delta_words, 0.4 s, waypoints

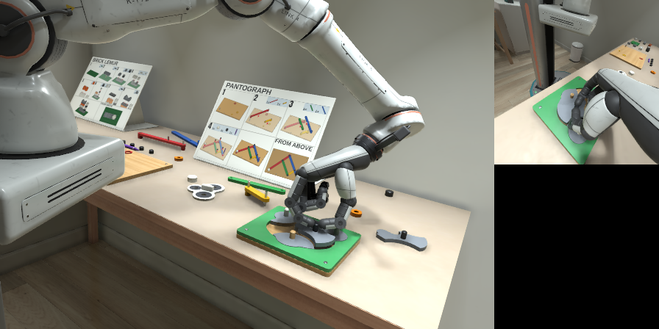R 169 337 669, -9 92 -37, -98 -2 20, 0, tips 25 51 154, 26 79 156, 9 64 89, -14 61 79, -31 59 72. Base. Camera 369, 3 30 95, 100 -9 0

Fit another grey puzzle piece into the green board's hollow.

R down 7 tipaway 0t501505498i501496498m500500500r500500500l501500500 B500500500
